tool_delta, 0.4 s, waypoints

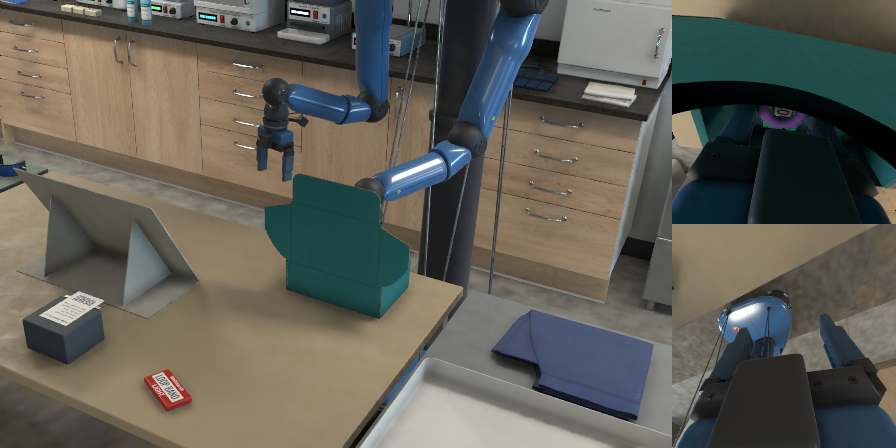R -143 841 1982, -3 100 -2, -73 -1 68, 88. L 98 960 1621, 0 100 1, -87 0 49, 66. Base. Camera 1007, 1 45 89, 100 -3 0

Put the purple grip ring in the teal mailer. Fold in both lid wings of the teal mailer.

R500501499 L500500509500500500490 B500500500
